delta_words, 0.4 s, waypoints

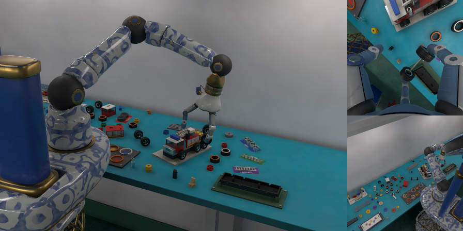R 110 589 1280, -23 97 4, 96 23 -13, 104, tips 0 -60 147, 52 30 147, -52 30 147. Base. Camera 757, 1 39 92, 100 -2 0

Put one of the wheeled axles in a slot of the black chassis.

R right 68 down 45 near 76 cw 16 close 2t500499500i498500500m502500500 B500500500
